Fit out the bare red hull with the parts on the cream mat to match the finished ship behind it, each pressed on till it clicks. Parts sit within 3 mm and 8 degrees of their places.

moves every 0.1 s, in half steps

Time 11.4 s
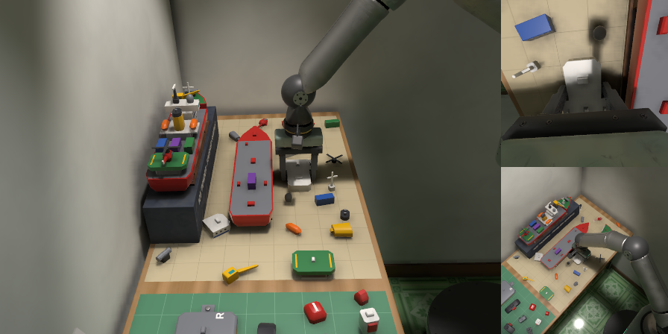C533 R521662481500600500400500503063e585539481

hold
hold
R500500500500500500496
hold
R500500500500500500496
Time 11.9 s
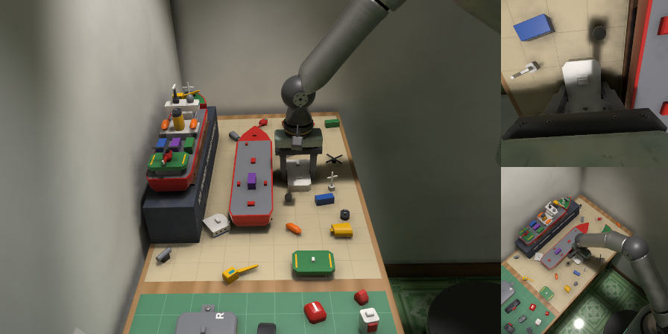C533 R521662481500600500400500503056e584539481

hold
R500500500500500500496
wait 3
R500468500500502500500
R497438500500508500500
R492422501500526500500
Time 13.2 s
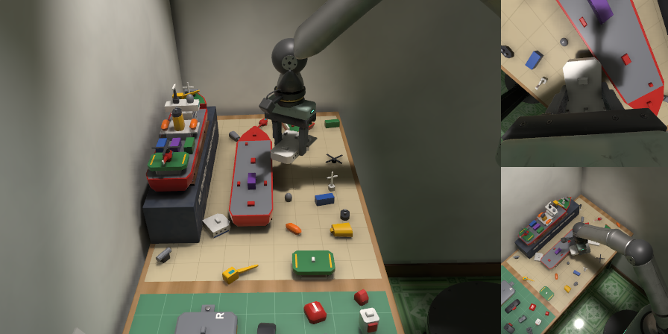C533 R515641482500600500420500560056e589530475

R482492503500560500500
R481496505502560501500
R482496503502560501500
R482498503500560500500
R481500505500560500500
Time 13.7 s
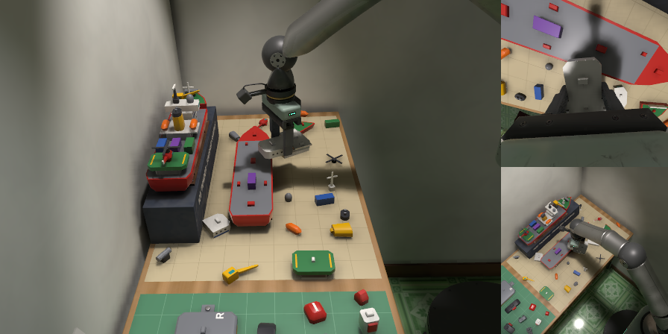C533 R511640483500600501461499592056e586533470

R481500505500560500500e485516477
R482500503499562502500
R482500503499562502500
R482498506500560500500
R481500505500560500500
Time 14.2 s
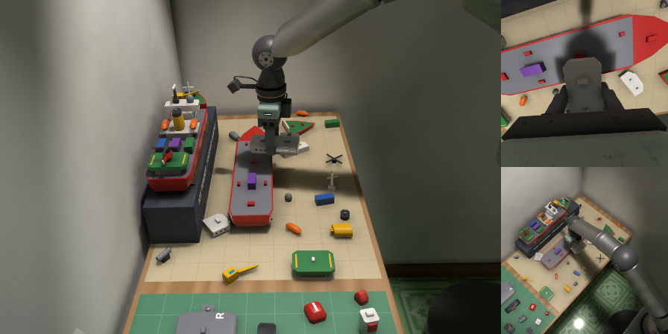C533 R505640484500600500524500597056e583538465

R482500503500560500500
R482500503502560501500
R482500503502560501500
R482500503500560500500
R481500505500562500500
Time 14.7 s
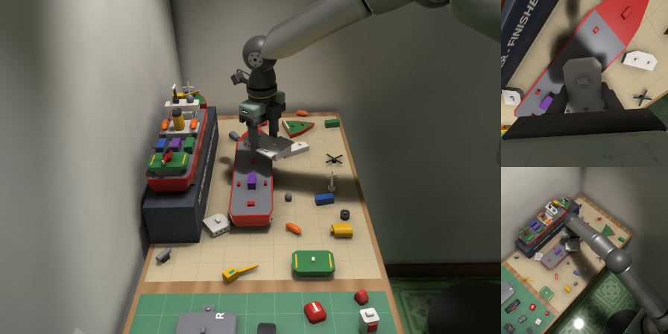C533 R500640485500600501574499567056e579543461

R481500505499562502500
R482500503499560502500
R481500505500560500500
R481502505500560500500
R482506503500558500500
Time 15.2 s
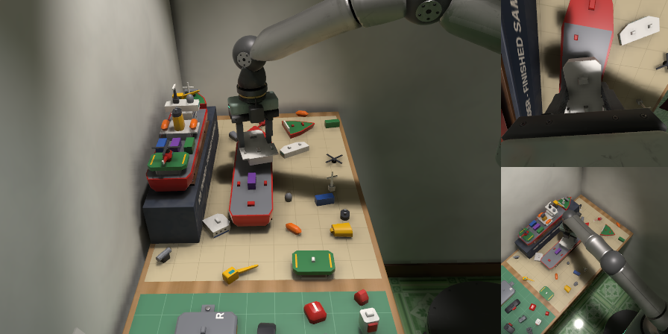C533 R495640486500600500599500515056e575550459

R487522503500544500500
R492538501502526501500
R497528500502512501500
hold
R500500500
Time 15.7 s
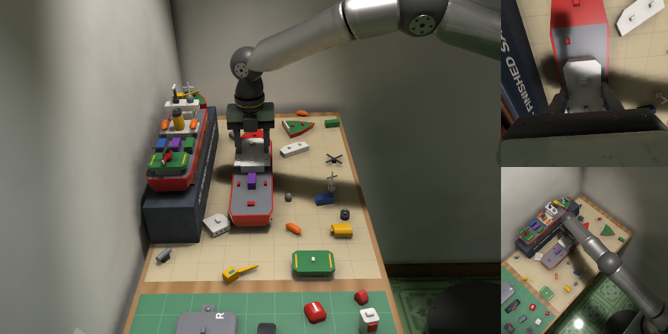C533 R493646487500600501600500497056e573555458

hold
R500500500497500500492
R500502500483500502500
R499504502473500501500
R499506504480502502500
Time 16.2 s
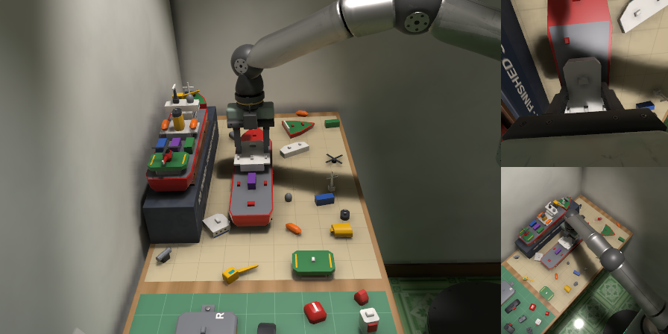C533 R493647487499599489600500497056e573556464

R500508500
R501508498
R500510500
R500510500
R500510500
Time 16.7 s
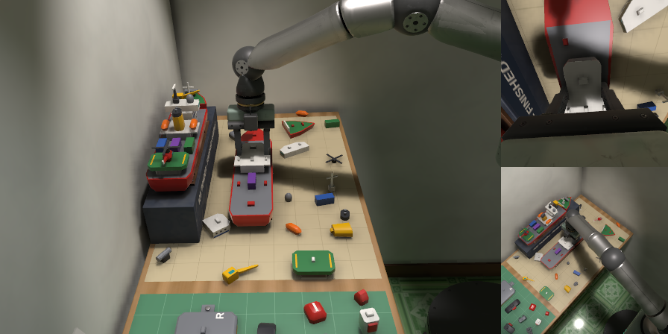C533 R493648487499599488600501496056e573556465

hold
hold
hold
R500502500
R499498502
hold
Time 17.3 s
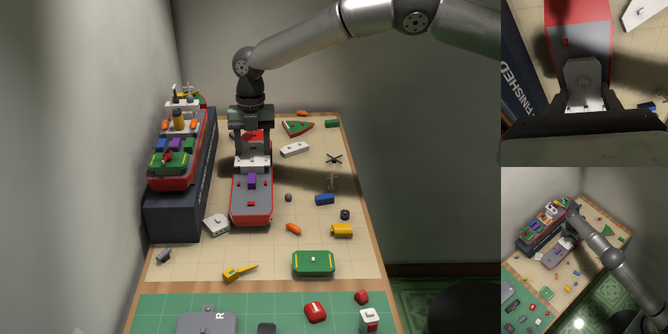C533 R493648487499599488600501496056e573556465

R499502502
R499506502500500500500
R499510502
hold
hold
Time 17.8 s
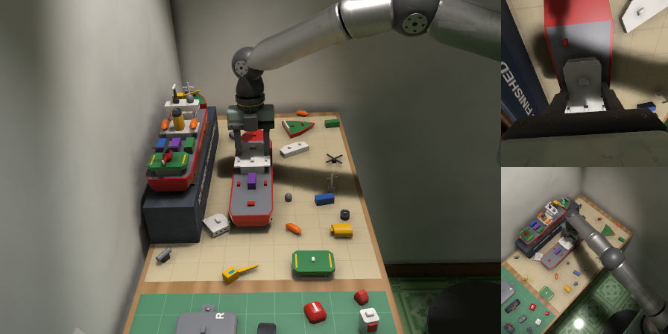C533 R493648487499599488600500496056e572557465

R500502497
R500498497
hold
R500502497
R500506497
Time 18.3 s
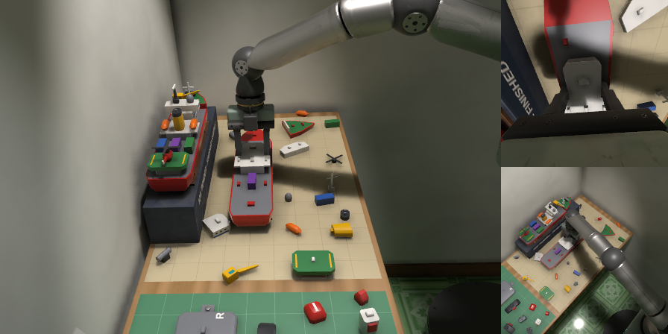C533 R493648487499599488600501496056e573556465

R500510497
hold
hold
R498502499
R497498500
hold
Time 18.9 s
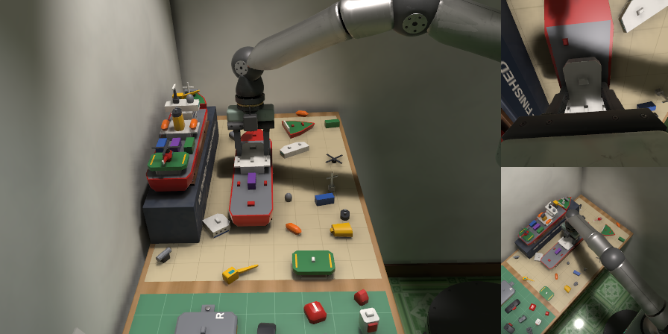C533 R493648487499599488600500496056e573557465

hold
R497506500
R497510500
hold
hold
R497502500
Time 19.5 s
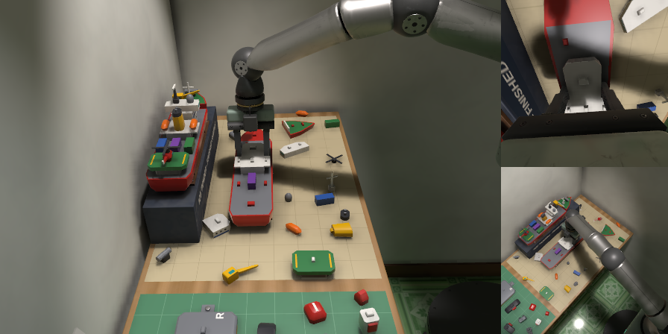C533 R493648487499599488600500497056e572557465

R497498500
hold
R496502502
R496506502
R496510502
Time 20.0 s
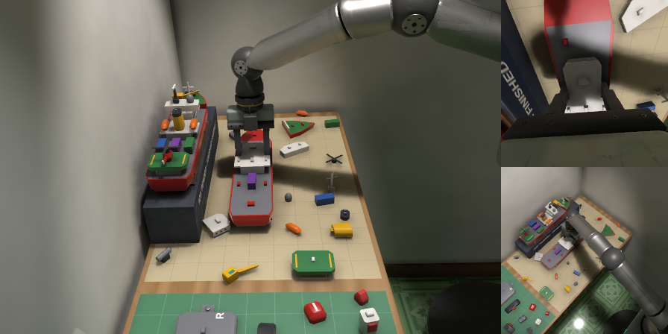C533 R493648487500599487600500497056e572557466

hold
hold
R497502500499488502500
R498498499499480502500
R498498499499484502500
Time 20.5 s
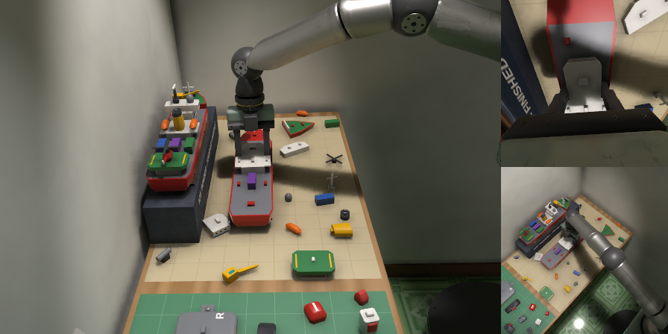C533 R493648487500599487600500501056e572557466

R498500499
R498504499
R498508499502488501500
hold
hold
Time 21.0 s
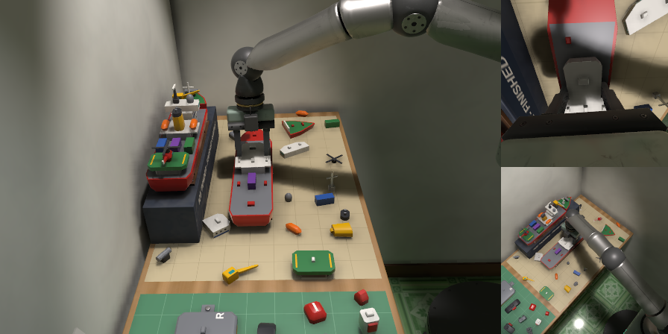C533 R493648487500599487600500502056e572557466

R500504500500512500500
R500498500500532500500
R500498500500528500500
R500500500
R500504503
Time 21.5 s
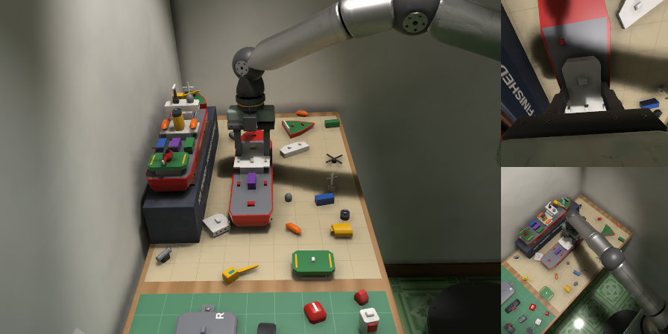C533 R493648486499599487600500491056e573556465

R500508503500516500500
hold
hold
R502504501500500500500
R502498501502490501500
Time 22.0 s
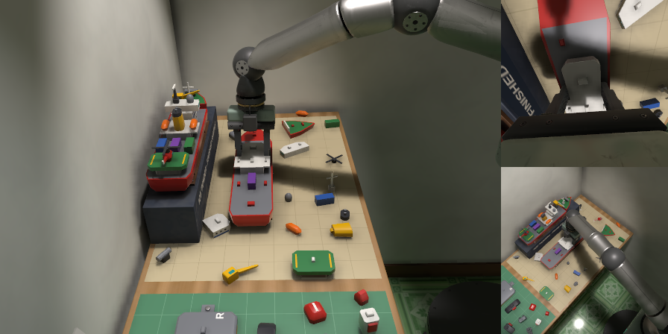C533 R493648487498599487600501491056e573556466

R502498501502490501500
R502500501
R502504501
R502508501
R502510501
hold
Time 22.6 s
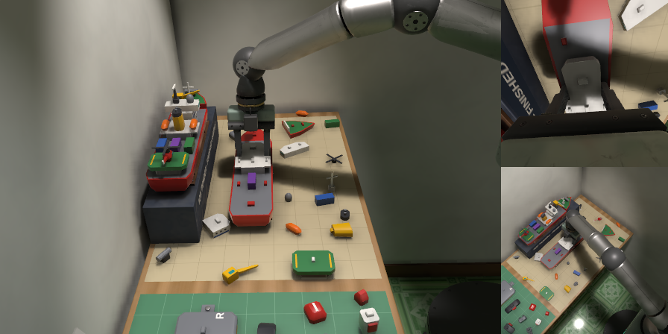C533 R493648487498599487600501495056e573556466

hold
R503502500
R503498500
hold
R501500498
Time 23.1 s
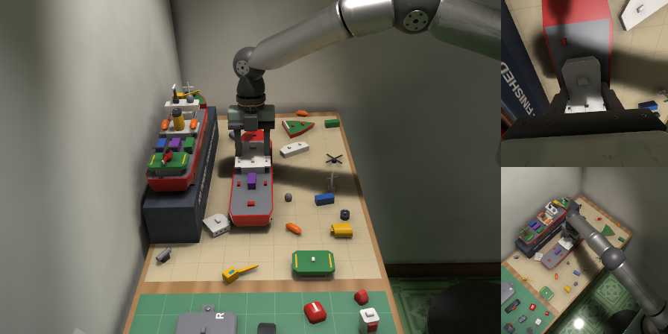C533 R493648486498599487600501495056e573556465

R501504498
R501508498
R503510500
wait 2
R502504501
R503498503
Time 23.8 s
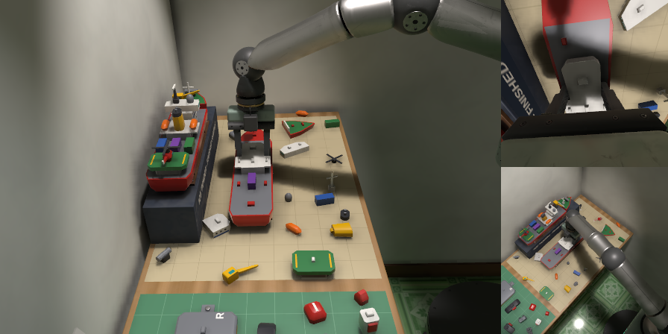C533 R493648486498599487600501495056e573556466

R502498504
R502500504
R503504503
R503508503
R503510503
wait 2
R500504500
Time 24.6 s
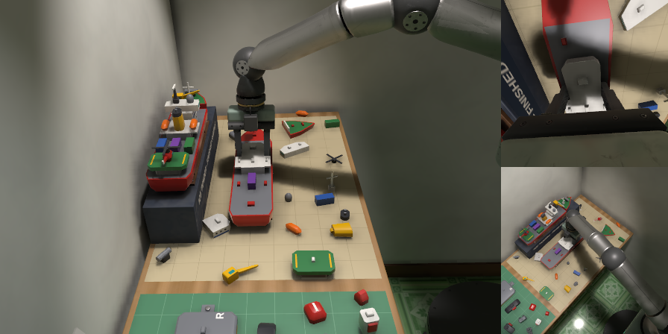C533 R493648487498599487600501495056e573556466

R498498499
hold
R497500500
R497504500500500500500
R497508500
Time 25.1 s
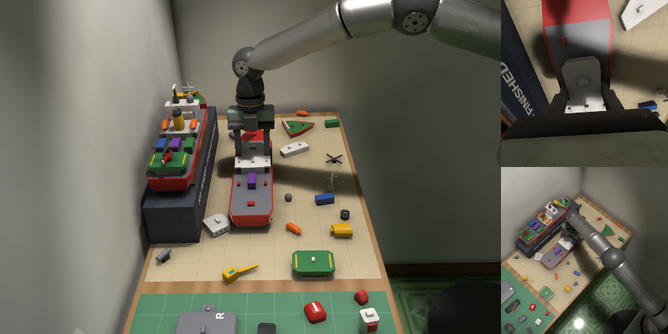C533 R493648486499599487600500495056e573557466

hold
R497508497
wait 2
R498500499
R498494499
R498486499
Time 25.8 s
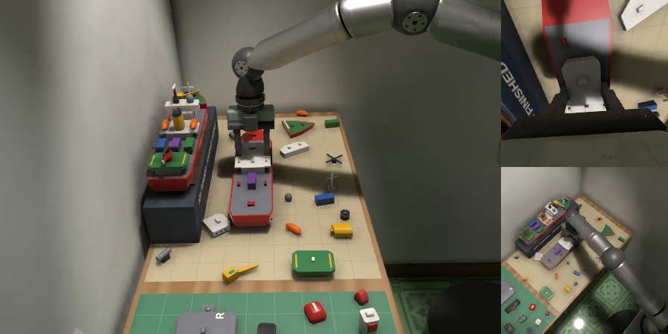C533 R493648486499599487600500495056e573556466

R498480499
R497486500
R499496502500498500500
hold
hold
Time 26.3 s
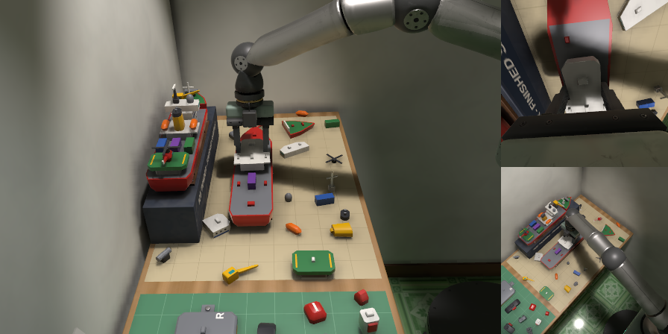C533 R493645486499599487600501496056e573555466

R503502500497502500500
R503506500496506502500e500500497
R503508500
R501508498
R500508500
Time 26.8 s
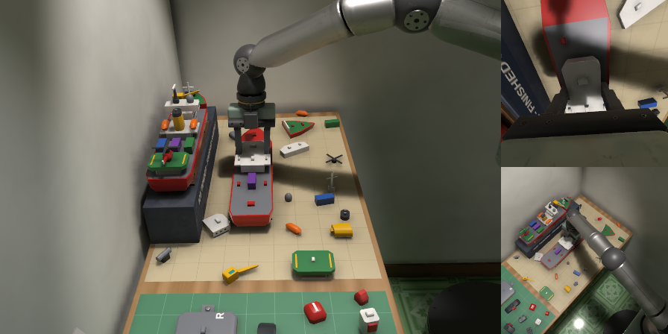C533 R493647486498599486600501493056e573555465

R500508500
R500508500
R500508500
hold
hold
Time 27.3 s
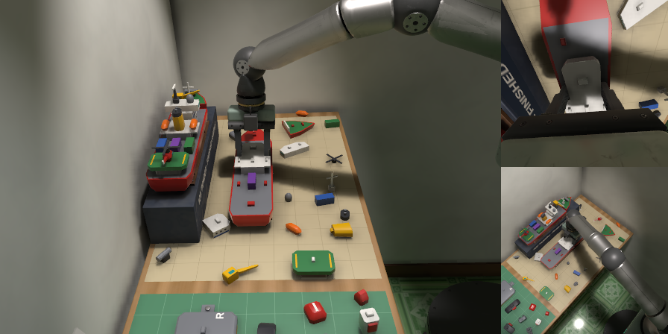C533 R493648486498599486600501493056e573556465

R501510498
R501516498
R501520498
R500524500
R500528500
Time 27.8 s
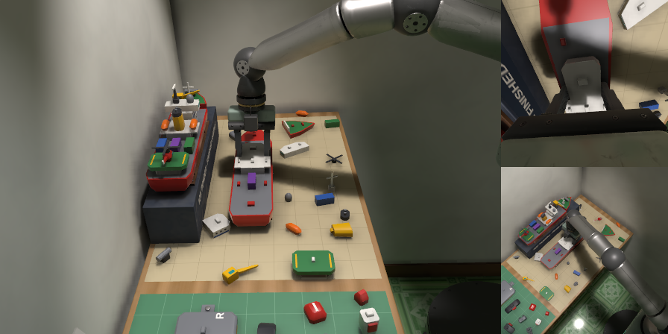C533 R493649486498599485600501493056e573557466

R501528498
hold
R501528498500500500500
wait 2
R501518498
R501508498
R501500498
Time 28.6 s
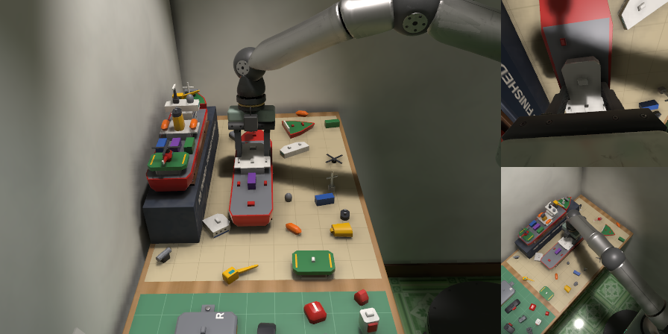C533 R493649486498599485600501493056e573556466

R501496498
R501494498
hold
hold
R501494498500500500510
R501494498500500500509
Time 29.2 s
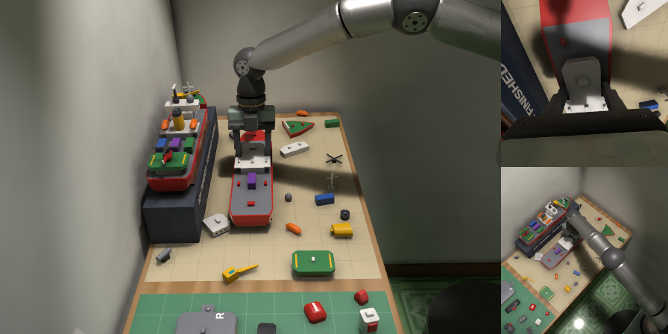C533 R493648486498599485600501493066e573556465

hold
hold
hold
hold
R501474506
R497452516502496501500
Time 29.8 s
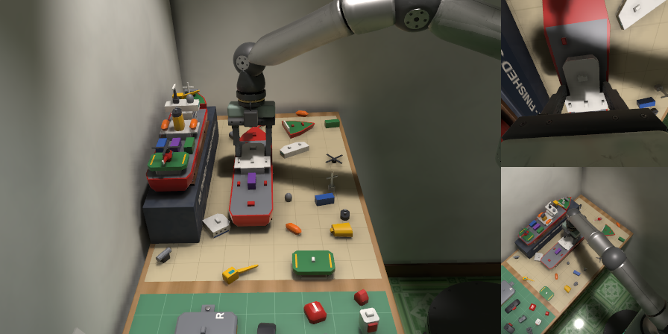C533 R493644487498599486600502494065e573555465

R489456545512484507500
R484478574524472512500
R478488590533464514500
R475496598536462513468
R475502601538462510500
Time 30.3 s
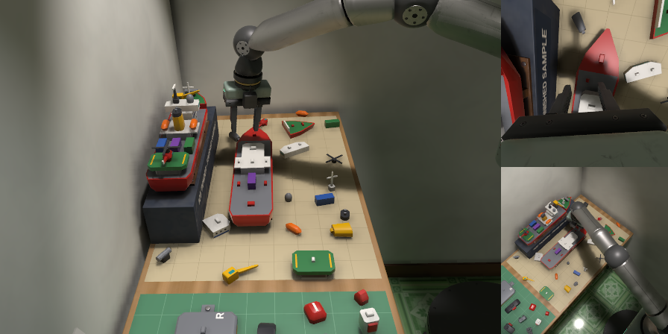C533 R487639509488599509596510525034e574554469

R477506602539462509500
R476518596539462506500
R477536589536466503500
R483550566527476501500
R490554538517486501500
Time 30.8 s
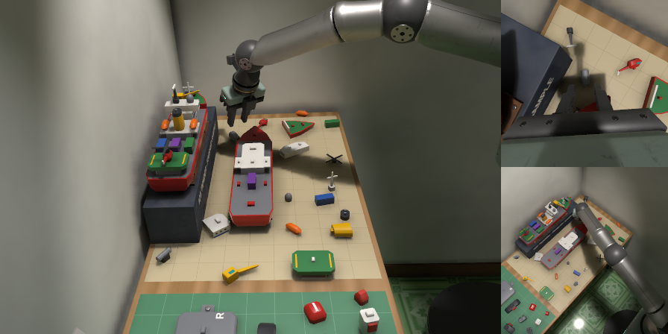C533 R482647532478592533584501554033e571563473

R496536515
R499512504503498500500
hold
hold
hold
hold
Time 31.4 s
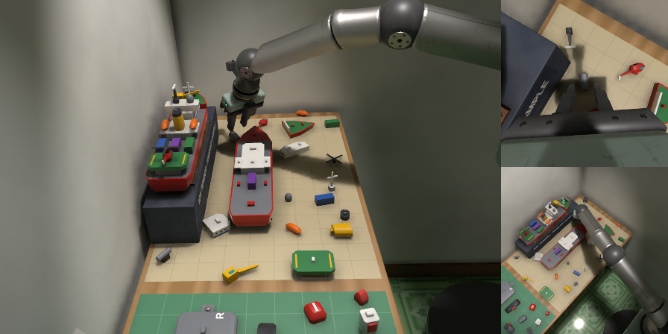C533 R481650533477591535583500556033e570566474

R493518505500500503500
R490534512
R490540515
R491534514500500500493
R492528509
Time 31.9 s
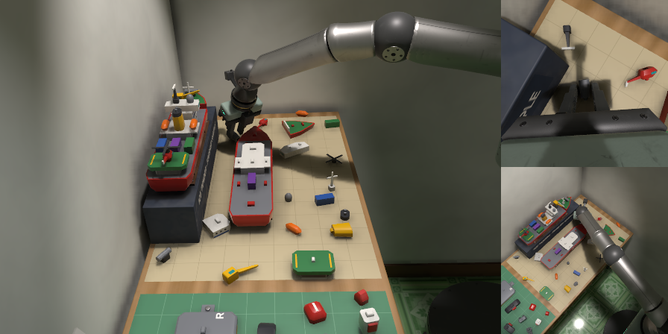C533 R479659536476591535583500555026e569574477

R494522508
hold
hold
R500500500
hold
R500500500500500500496
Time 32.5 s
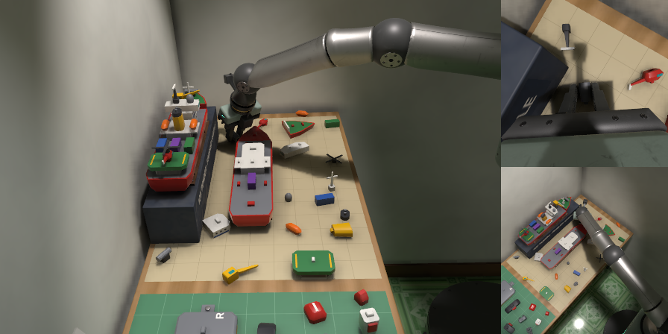C533 R478661537476591535583500556026e569577478

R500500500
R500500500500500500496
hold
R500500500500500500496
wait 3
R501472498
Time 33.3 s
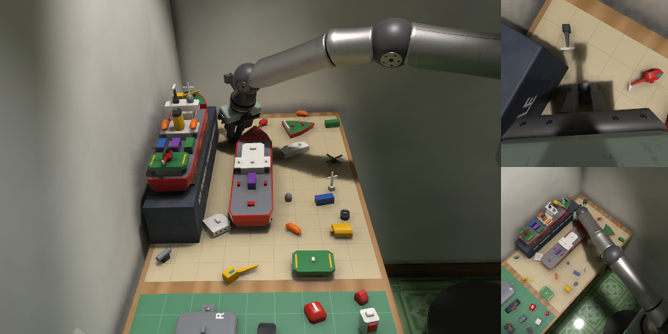C533 R479660537476591535583500556020e569577478

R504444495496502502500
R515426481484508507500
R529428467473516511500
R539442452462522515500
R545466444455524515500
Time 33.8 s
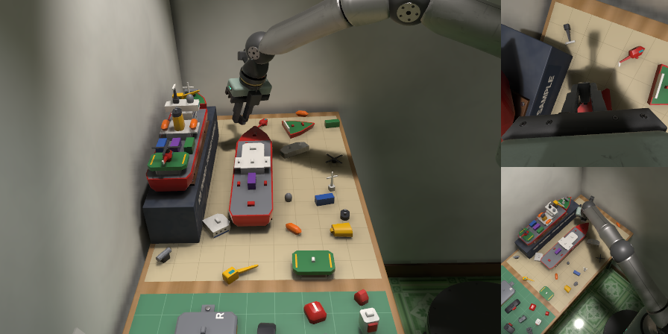C533 R485643528470594517589521542020e575555478

R547482442450526514500
R548490441448526510500e540440530
R546496440447524508500e539452534
R546498440448524507500
R548498441448526504500
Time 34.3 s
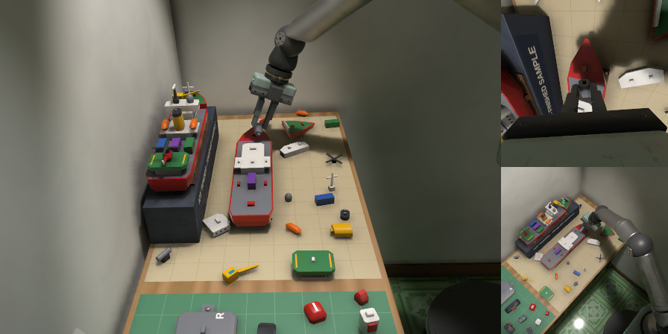C533 R499641512462590481592540504020e586539486

R548498441446524503500
R548498444446522500500
R548496444446522497500
R548498441444520496500
R549502442445518494500
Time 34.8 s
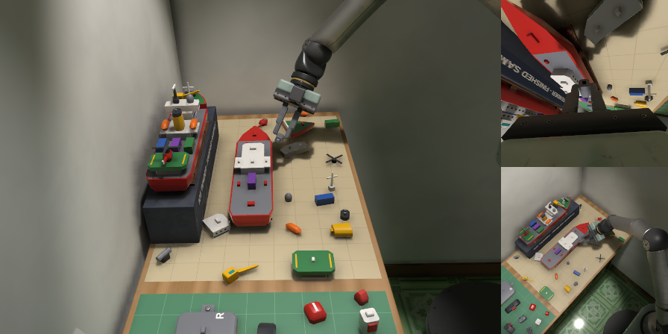C533 R512640496456573448589530466020e596534498

R548508444445518492500
R547520445445516492500
R543540453451512491500
R537556461458508492500
R521562474474506494500
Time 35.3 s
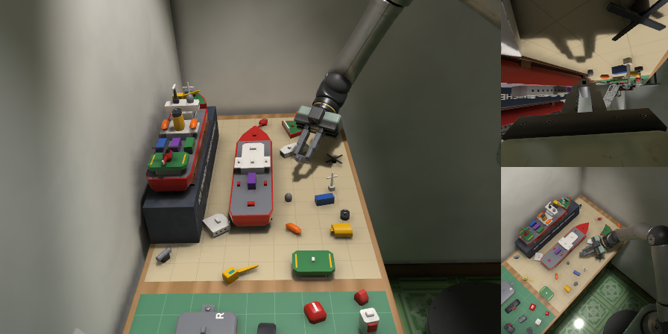C533 R524650483453548426585502448020e597543511

R509554489488504498500
R503530497
R502510501
hold
hold
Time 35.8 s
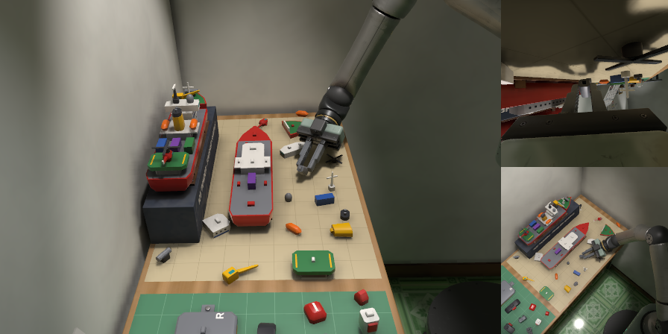C533 R524655483452547425585501447020e595549514

R503508505507502498500
R507516511514504496500
R505516509511504496500
R503512505507502498500
R502508501
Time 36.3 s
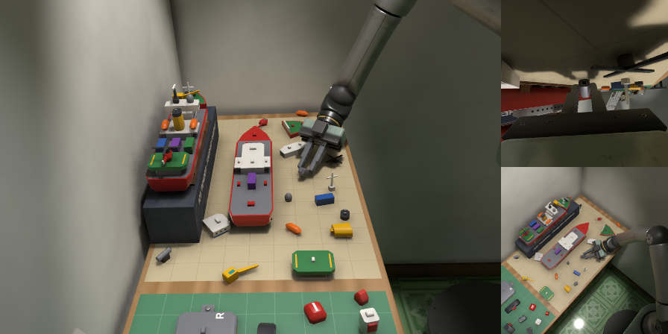C533 R525658484451553430583503445020e595548513

hold
hold
R500508500501500498510
R500508500501500498509
hold
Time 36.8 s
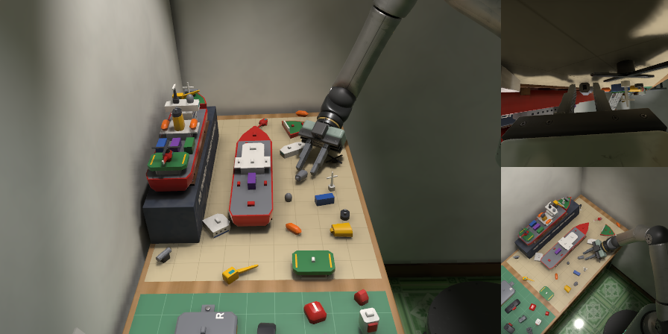C533 R525659484452553430583503445029e595548513

R500498500
hold
hold
R512488520
R521476535505500497500
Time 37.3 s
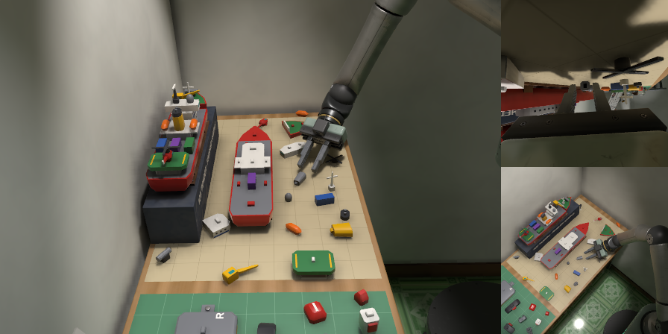C533 R527657487452554431583503445029e596547513

R518478525520500485500
R506486505533500475500
R496490492541500471500
R492492488545500470500
R491494485544498468500
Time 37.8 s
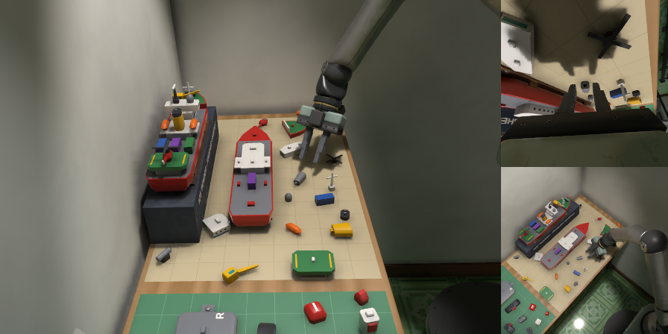C533 R528654488468583454584502446029e594532494

R490492487544498468504
R490490487545500470500
R491490485545500470500
R492490488544500468500
R492490488541500471500
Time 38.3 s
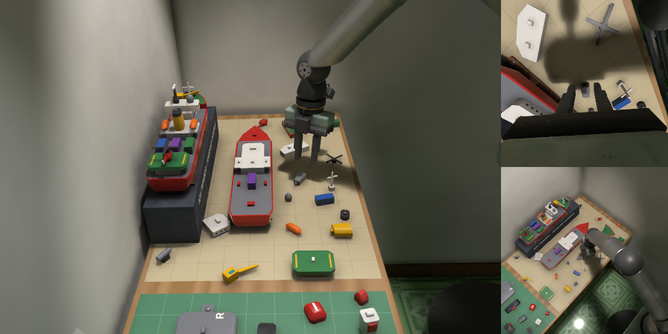C533 R525651484495600492585500447033e588530461

R496492492527500483500
R500498497
hold
hold
R500500500
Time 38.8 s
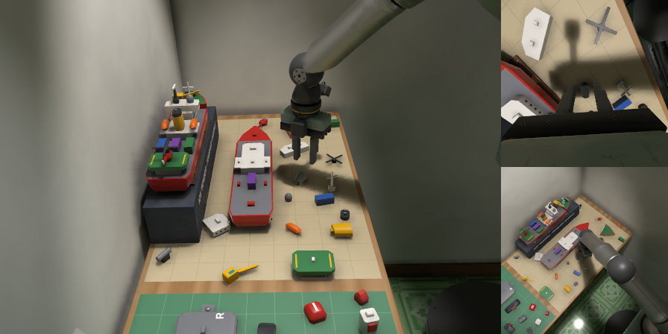C533 R525650484500600500585500447033e586533452

hold
R497500495503500497500
R490502484507498495500
R485502475509498495500
R483502473509498495500
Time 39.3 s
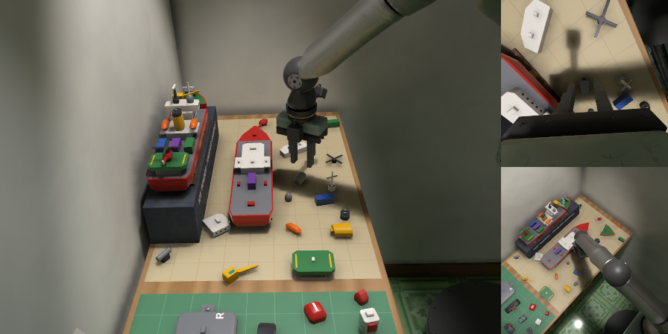C533 R523650480503600505585500447033e585535447

R485500480507498495500
hold
R500500497
hold
hold
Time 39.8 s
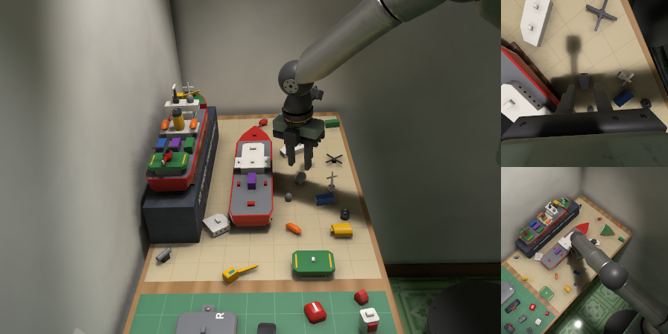C533 R521650478505600507585500448033e584537444

R499518502
R502536504
R502542504
R503538503502500501494
R500532503
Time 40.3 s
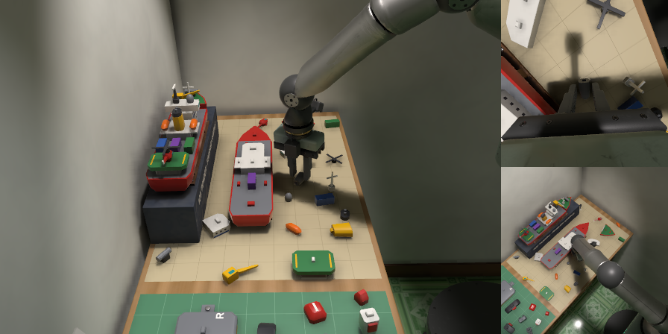C533 R522658479504600508585500448027e581541445

R502524501500500500500
R500512500
R500504500
hold
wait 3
R500500500500500500495
